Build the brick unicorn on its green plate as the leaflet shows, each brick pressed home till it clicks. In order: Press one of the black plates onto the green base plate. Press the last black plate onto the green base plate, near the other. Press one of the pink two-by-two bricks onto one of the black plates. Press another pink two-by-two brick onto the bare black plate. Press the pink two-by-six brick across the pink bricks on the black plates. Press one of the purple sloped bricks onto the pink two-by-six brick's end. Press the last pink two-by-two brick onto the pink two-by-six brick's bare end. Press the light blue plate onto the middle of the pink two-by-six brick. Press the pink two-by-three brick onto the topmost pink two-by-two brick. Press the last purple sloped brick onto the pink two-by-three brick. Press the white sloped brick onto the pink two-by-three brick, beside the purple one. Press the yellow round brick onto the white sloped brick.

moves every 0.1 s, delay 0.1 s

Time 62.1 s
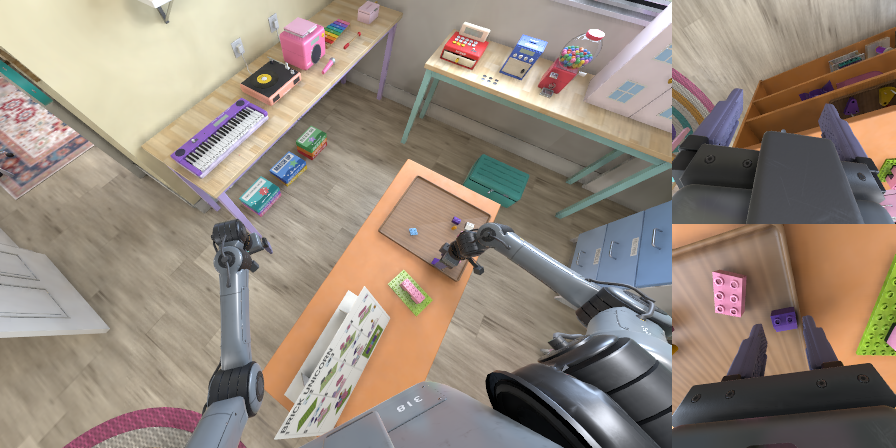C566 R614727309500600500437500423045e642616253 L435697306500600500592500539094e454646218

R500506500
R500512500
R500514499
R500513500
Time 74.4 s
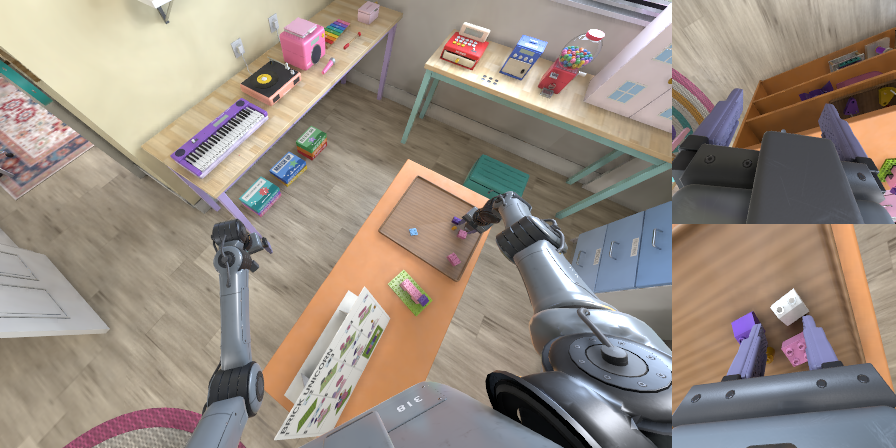C566 R651732352510598517565506424045e611617291 L435696306500600500592500539094e454646218

hold
hold
hold
hold
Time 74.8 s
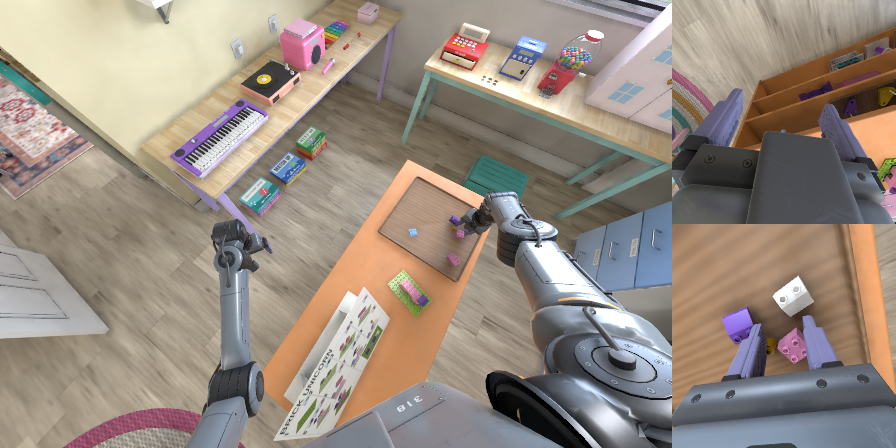C566 R642736344500600503565503424045e605620293 L429698309500600500592500539094e448647220

hold
R502498502
hold
R501499497e505496500
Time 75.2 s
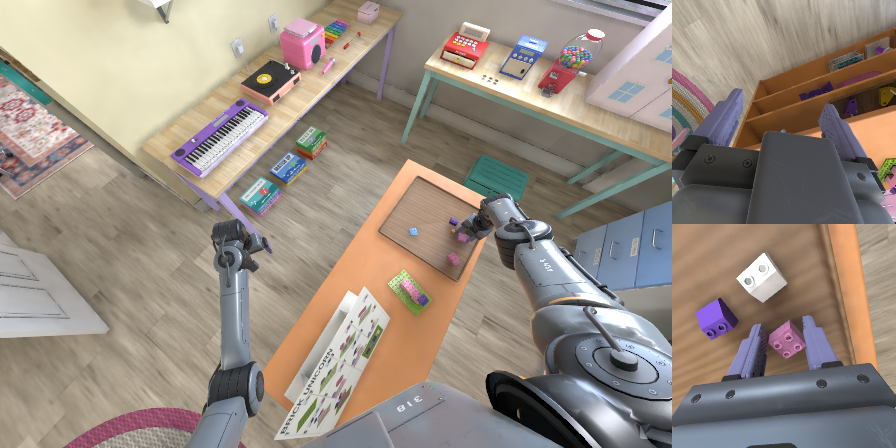C566 R648735340500600500565500424045e610619290 L435696306500600500592500539094e454646218

R501494498499500500500e516488500
R501487500e526480499
R500482502e530477496
R500483501
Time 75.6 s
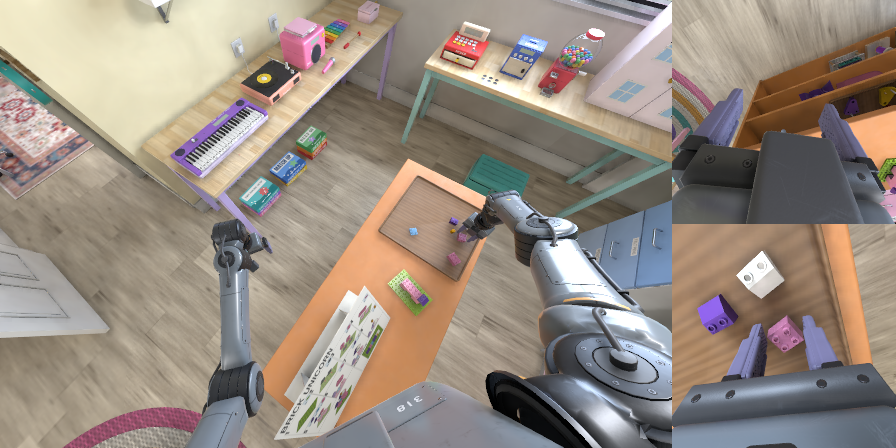C566 R648730340500600500565500424045e620611290 L435696306500600500592500539094e454646218

R499488500
R499493500500500500500
hold
R500499500
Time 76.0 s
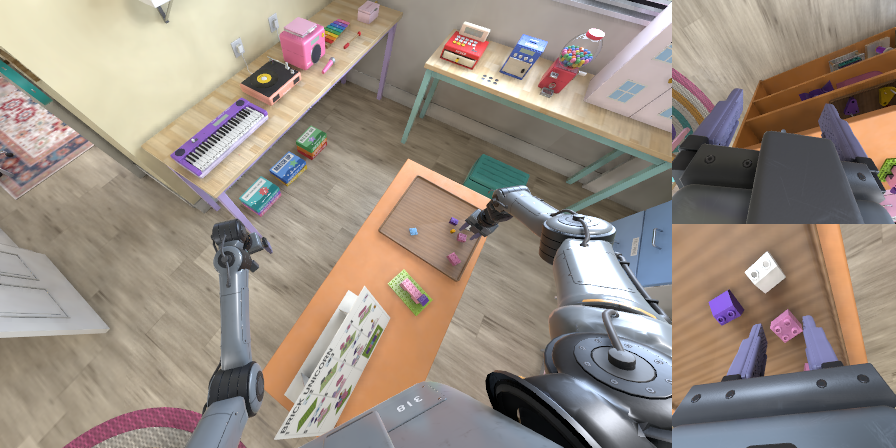C566 R648727340500600500565499424045e626607288 L435696306500600500592500539094e454646218

hold
hold
R497502497500486500500
R494504494500471500500
R495508494500467501500
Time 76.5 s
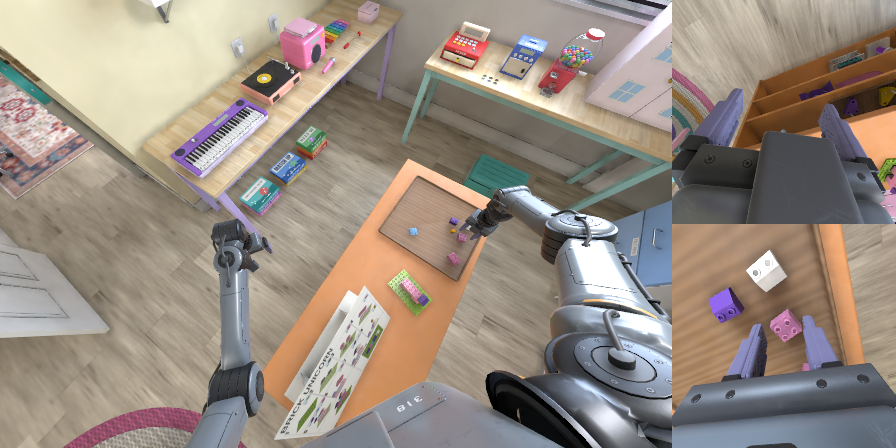C566 R647727339500600499575499434045e627606288 L435696306500600500592500539094e454646218

R497511497500469501500
R498514499501481500500
R499515500
R500511499
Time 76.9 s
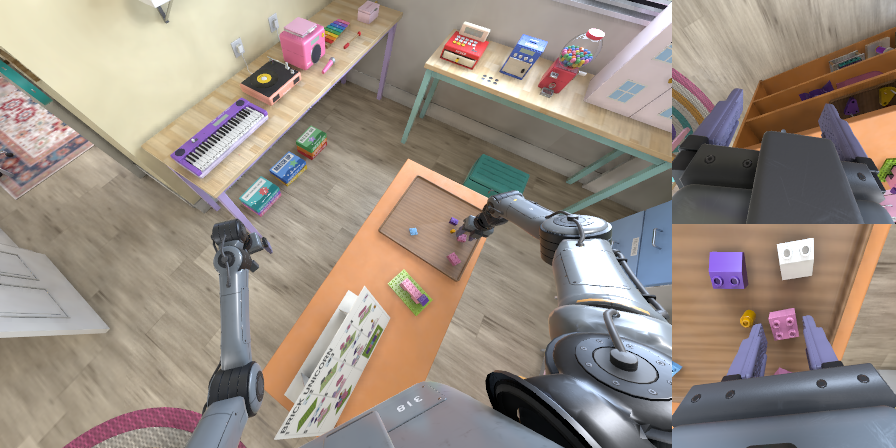C566 R646732338500600500594500466045e623610289 L435696306500600500592500539094e454646218

R499507500500500500500
hold
hold
hold
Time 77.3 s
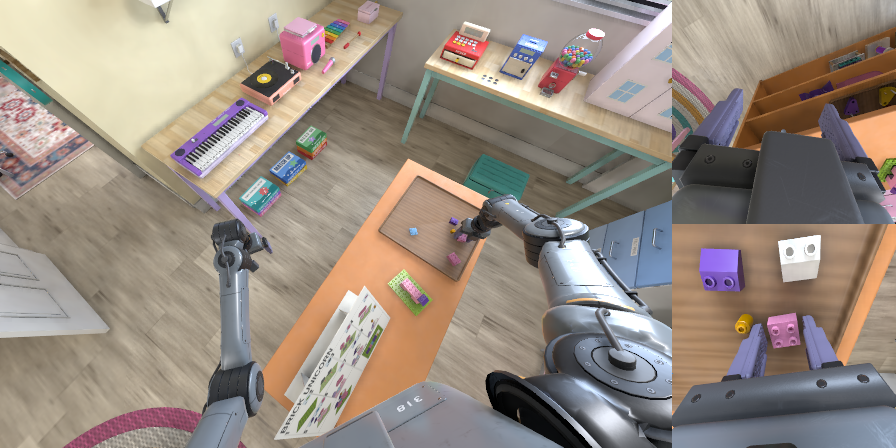C566 R645735338500600500594500466045e621612289 L435696306500600500592500539094e454646218

R500500500500500500460
R500500500500500500460
R500500500500500500460
R500500500500500500461
hold
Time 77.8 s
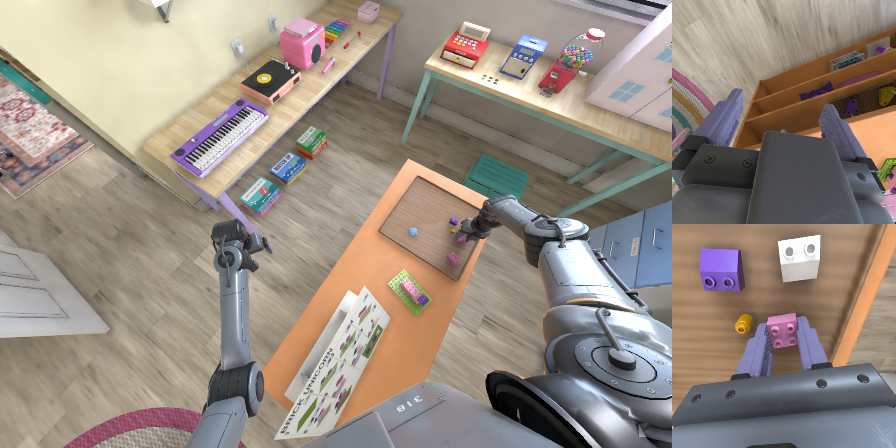C566 R646735338500600500594500466031e621612289 L435696306500600500592500539094e454646218

hold
R500499500
R498493498
R494486494500498500500
R484483487500494500500
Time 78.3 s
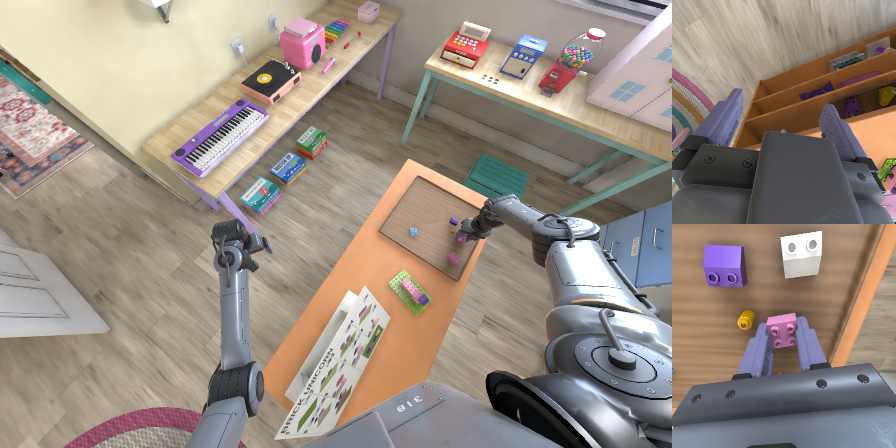C566 R644732337500600500594500467031e627607287 L435696306500600500592500539094e454646218

R472483480500490500500e532473484
R464486474499486501500
R461489471499483501500
R459491470500482501500
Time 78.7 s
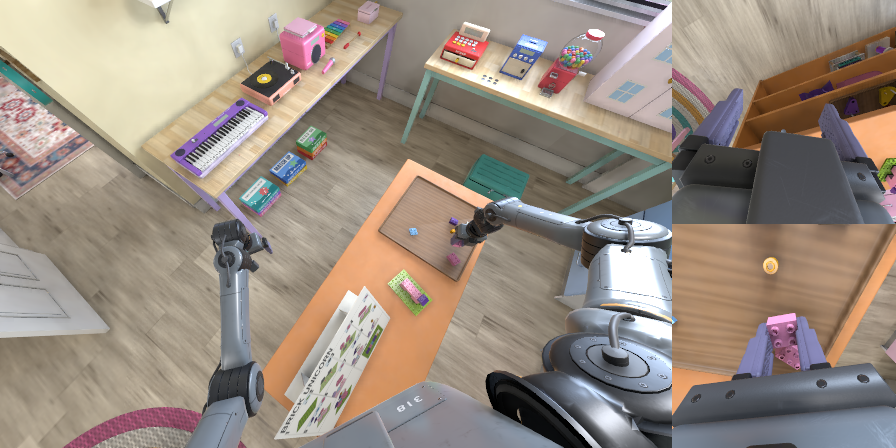C566 R630726326500600500599500487031e638596281 L435697306500600500592500539094e454646218

R459493470500482501500
R459495469499482500500
R459494470499482500500
R459494470500482500500
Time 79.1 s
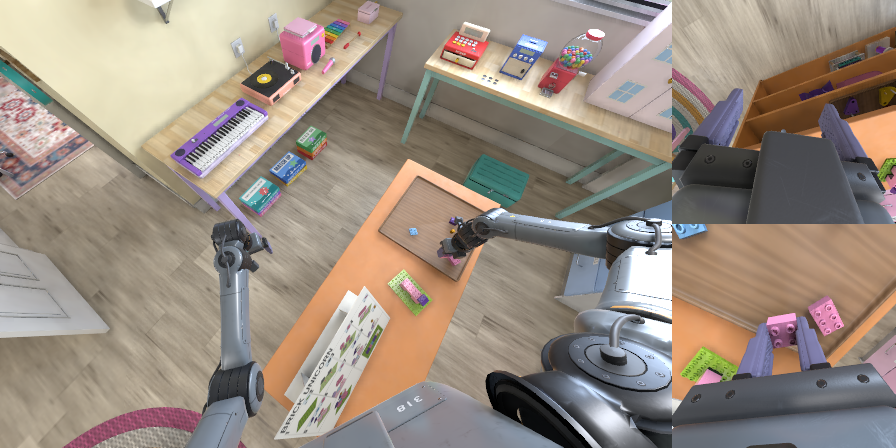C566 R612723313500600500599500515031e641593279 L435697306500600500592500539094e454646218

R460494470500483500500
R460494470499483501500
R460495470499482501500
R460496470500482500500
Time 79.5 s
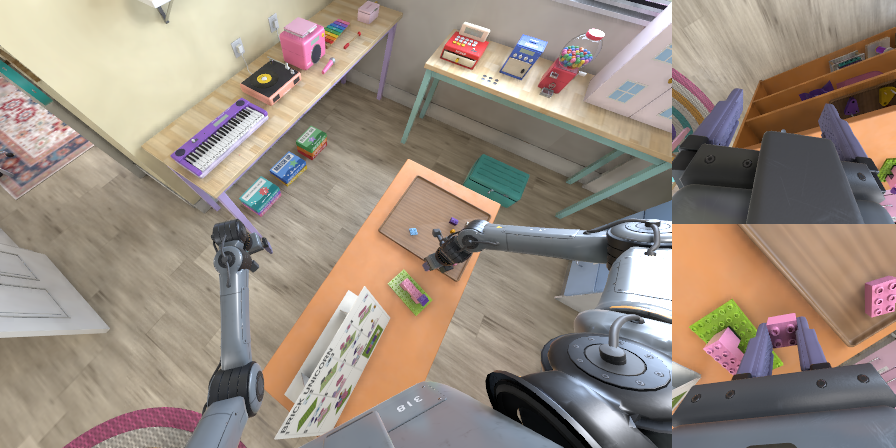C566 R594720299500600500591500541031e641594279 L435697306500600500592500539094e454646218

R460497471500483500500
R466499475500485500500
R472502480500488500500
R482506487500493500500
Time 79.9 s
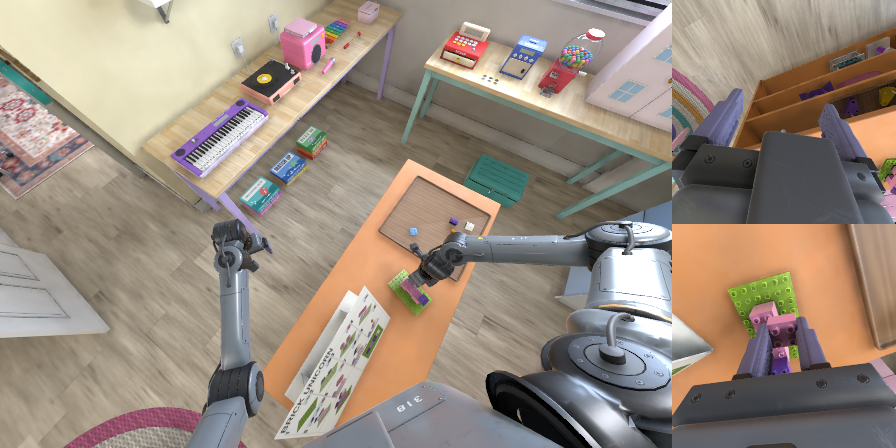C566 R579719288500600500580500561031e637600281 L435697306500600500592500539094e454646218

R491508493500497500500
R497505497
hold
hold
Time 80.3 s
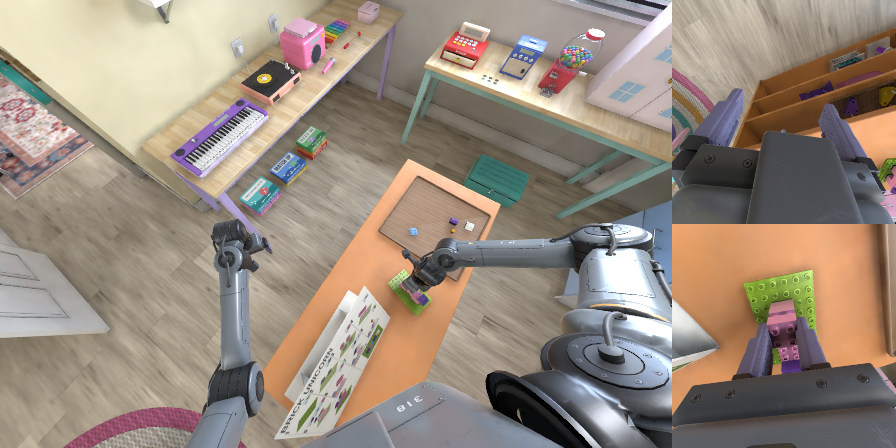C566 R577722286500600500578500563031e635603282 L435697306500600500592500539094e454646218

R500501501
R500502501e498499504
R499503500
R499504500
R500507499
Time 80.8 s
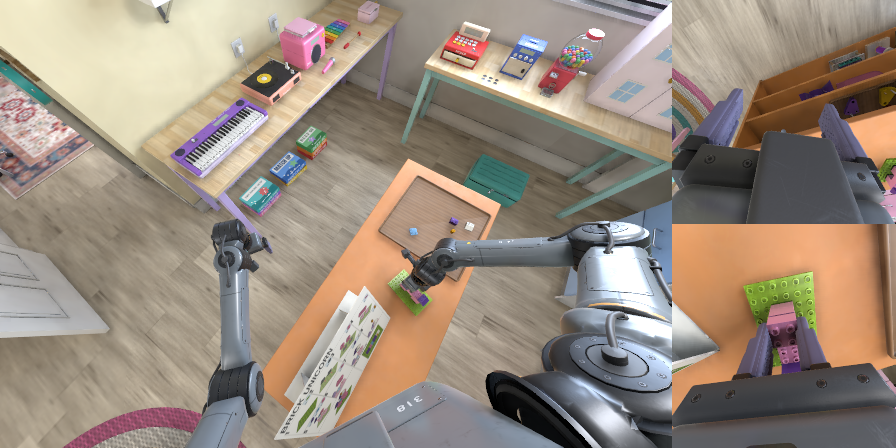C566 R576722287500600500578500563031e634603283 L435696306500600500592500539094e454646218

R501510499
hold
hold
R501508499
R501506499500500501500
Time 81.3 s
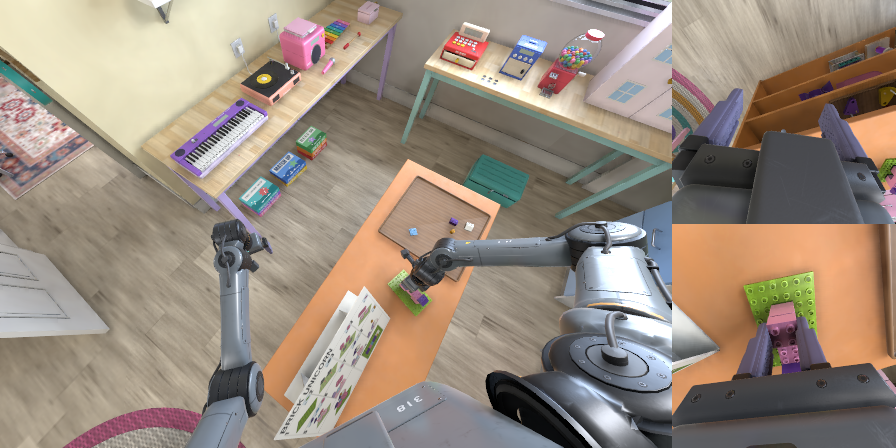C566 R576723287500600500578500563031e634603283 L435697306500600500592500539094e454646218

hold
hold
R501502499
R501499499
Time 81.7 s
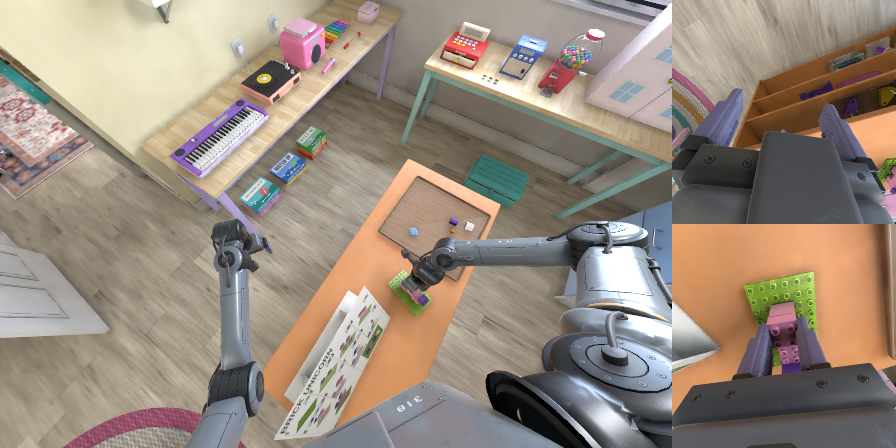C566 R576722287500600500578500563031e634603283 L435696306500600500592500539094e454646218

R501498499
hold
R500501500
R500504500
